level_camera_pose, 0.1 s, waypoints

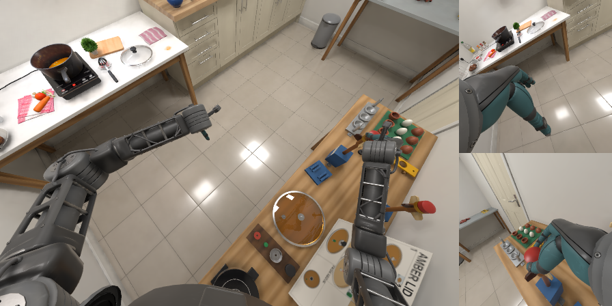R 608 564 320, 19 65 73, 97 1 -25, 25, tips 14 19 124, 15 72 125, 7 45 63, -10 42 56. L -139 595 362, 14 99 1, 75 -10 -65, 96, tips 15 12 123, 21 -106 124, 4 -106 125, -13 -107 122. Base. Camera 852, 0 92 39, 100 0 0
R652641330519565573597501475025t500500500i500500500m500500500r500500500 L465649340514599501575490435096t500500500i500500500m500500500r500500500 B500500500

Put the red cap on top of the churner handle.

R652642330519565573597501475010t502513498i502487498r500500501
